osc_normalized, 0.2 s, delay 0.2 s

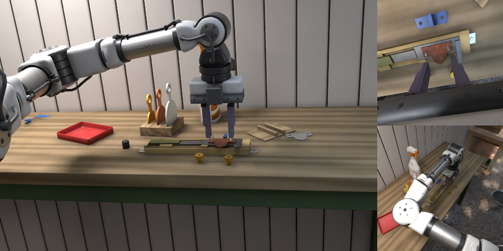R 705 146 57, 0 0 -100, 83 -55 0, 39. Base. Camera 342 -650 401, 32 88 -35, 92 -37 -9

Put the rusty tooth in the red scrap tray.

[0.001, -0.001, -0.040, 0.000, 0.000, 0.000, 0.28, 0.000, 0.000, 0.000]
